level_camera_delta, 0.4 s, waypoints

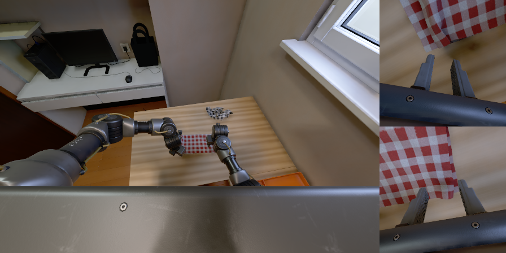R 157 792 344, -1 100 6, 100 1 5, 50. L -78 780 289, 3 100 7, 86 0 -52, 28. Base. Head 0 58. Camera 844, 0 85 53, 100 0 0

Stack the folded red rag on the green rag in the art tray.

R496532538494502501500 L500500500500500500500 B500500500
